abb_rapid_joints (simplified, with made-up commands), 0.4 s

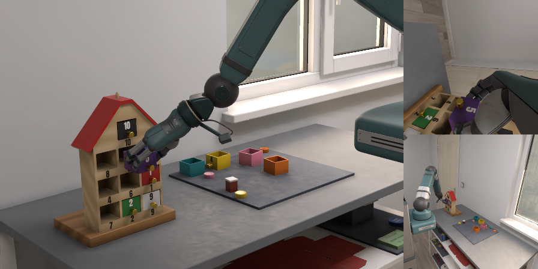R joints -53 42 106 -23 -58, 462 507 195, 69 7 -72, -10 99 0, 47, tips 14 15 124, 21 77 125, 4 77 125. Torso joints 789. Base. Camera -755 1270 638, 77 -58 -26, -61 -79 -3
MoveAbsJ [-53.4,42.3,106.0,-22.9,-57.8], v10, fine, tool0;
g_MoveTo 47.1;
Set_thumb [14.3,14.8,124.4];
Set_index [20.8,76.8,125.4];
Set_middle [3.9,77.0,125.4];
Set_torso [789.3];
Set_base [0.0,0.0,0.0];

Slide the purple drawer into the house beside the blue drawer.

MoveAbsJ [-53.1,42.5,105.0,-22.1,-57.2], v20, fine, tool0;
g_MoveTo 32.1;
Set_thumb [14.5,28.9,122.5];
Set_index [20.3,68.8,124.2];
Set_middle [4.1,70.8,123.6];
